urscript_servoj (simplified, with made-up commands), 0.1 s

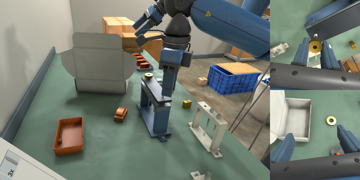R joints 11 6 112 4 -72 161, 608 -298 252, 72 -6 -69, 8 -98 17, 94. L joints -13 19 92 0 -111 168, 530 114 166, 0 0 -100, -41 -91 0, 28. Torso joints 830. Base. Camera 646 540 399, -4 -87 -49, -100 3 3
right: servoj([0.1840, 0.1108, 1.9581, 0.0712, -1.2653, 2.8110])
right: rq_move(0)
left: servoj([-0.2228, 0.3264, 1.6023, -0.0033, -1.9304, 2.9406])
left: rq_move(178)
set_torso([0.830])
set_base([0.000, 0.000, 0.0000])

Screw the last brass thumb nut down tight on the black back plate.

left: servoj([-0.2247, 0.3527, 1.5589, -0.0033, -1.9120, 2.9423])
left: rq_move(195)
